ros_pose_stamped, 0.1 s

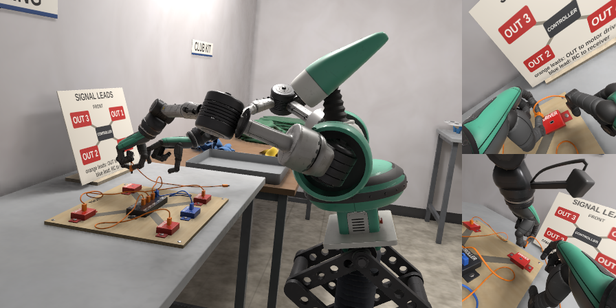R 621 -10 76, 24 42 -87, 90 24 37, 38, tips 15 10 114, 15 83 114, 6 43 74, -10 40 66, -21 39 59. L 678 71 74, -1 -7 -100, -100 -9 2, 0, tips 17 -38 106, 19 -57 108, 6 -45 62, -10 -42 56, -22 -42 51. Base. Camera 39 1367 419, 24 -95 -19, -96 -26 8
right_pose: {position: {x: 0.6212, y: -0.0099, z: 0.0764}, orientation: {x: -0.562, y: -0.788, z: -0.250, w: 0.024}}
right_gripper: {position: 0.0377}
right_thumb: {thumb_x: 0.0148, thumb_y: 0.0104, thumb_z: 0.1136}
right_index: {index_x: 0.0151, index_y: 0.0828, index_z: 0.1145}
right_middle: {middle_x: 0.0062, middle_y: 0.0433, middle_z: 0.0741}
right_ring: {ring_x: -0.0097, ring_y: 0.0403, ring_z: 0.0660}
right_little: {little_x: -0.0215, little_y: 0.0394, little_z: 0.0593}
left_pose: {position: {x: 0.6782, y: 0.0706, z: 0.0744}, orientation: {x: 0.738, y: -0.674, z: 0.017, w: 0.029}}
left_gripper: {position: 0.0000}
left_thumb: {thumb_x: 0.0168, thumb_y: -0.0383, thumb_z: 0.1057}
left_index: {index_x: 0.0190, index_y: -0.0568, index_z: 0.1083}
left_middle: {middle_x: 0.0064, middle_y: -0.0450, middle_z: 0.0624}
left_ring: {ring_x: -0.0100, ring_y: -0.0419, ring_z: 0.0563}
left_little: {little_x: -0.0218, little_y: -0.0415, little_z: 0.0512}
base: {forward: 0.0000, left: 0.0000, turn_left: 0.000}

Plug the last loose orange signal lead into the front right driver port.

right_pose: {position: {x: 0.6210, y: -0.0106, z: 0.0759}, orientation: {x: -0.563, y: -0.787, z: -0.250, w: 0.025}}
right_gripper: {position: 0.0375}
right_thumb: {thumb_x: 0.0146, thumb_y: 0.0105, thumb_z: 0.1130}
right_index: {index_x: 0.0155, index_y: 0.0823, index_z: 0.1138}
right_middle: {middle_x: 0.0063, middle_y: 0.0435, middle_z: 0.0738}
right_ring: {ring_x: -0.0097, ring_y: 0.0403, ring_z: 0.0661}
right_little: {little_x: -0.0214, little_y: 0.0391, little_z: 0.0592}
left_pose: {position: {x: 0.6776, y: 0.0700, z: 0.0605}, orientation: {x: 0.714, y: -0.700, z: 0.022, w: -0.001}}
left_gripper: {position: 0.0004}
left_thumb: {thumb_x: 0.0207, thumb_y: -0.0583, thumb_z: 0.0908}
left_index: {index_x: 0.0230, index_y: -0.0361, index_z: 0.0926}
left_ring: {ring_x: -0.0101, ring_y: -0.0426, ring_z: 0.0556}
left_little: {little_x: -0.0212, little_y: -0.0407, little_z: 0.0518}
